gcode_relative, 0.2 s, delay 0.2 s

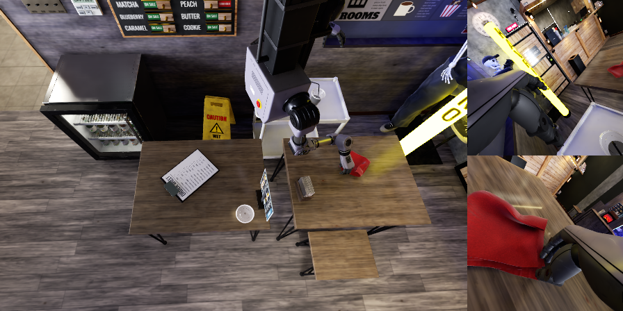R 441 -354 757, -6 -4 -100, 17 -98 3, 22, tips 15 28 125, 22 65 126, 5 64 125, -12 64 122, -32 65 109. L 579 301 1164, 26 -27 -93, -66 66 -37, 94, tips 15 8 124, 25 -101 125, 5 -102 126, -16 -101 122, -39 -98 105. Base. Camera -472 -681 2200, 17 41 -90, 93 -36 2

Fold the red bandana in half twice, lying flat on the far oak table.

T1 G91 G1 X0.2 Y1.3 Z0.8 A0.0 B0.0 C0.0 S0.0
T1 M100 (thumb) 2.0 19.9 -7.4
T1 M100 (index) -1.2 -10.4 -3.2
T1 M100 (middle) 0.0 -5.8 -2.0
T1 M100 (ring) 1.1 -4.0 0.0
T1 M100 (little) 0.3 -3.4 0.0
T2 G91 G1 X0.0 Y0.0 Z0.0 A0.0 B0.0 C0.0 S93.8
